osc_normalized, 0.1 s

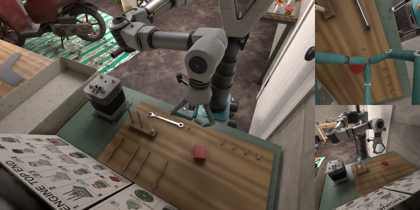R 540 -97 106, 1 0 -100, -47 89 0, 6, tips 0 -9 165, 8 5 166, -8 5 166. Base. Camera 905 -74 662, -57 -25 -78, -32 94 -7

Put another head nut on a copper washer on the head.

[-0.016, -0.097, 0.033, -0.004, -0.006, 0.035, 0.96, 0.000, 0.004, 0.008, -0.011, -0.005, 0.004, 0.007, -0.005, 0.003, 0.000, 0.000, 0.000]
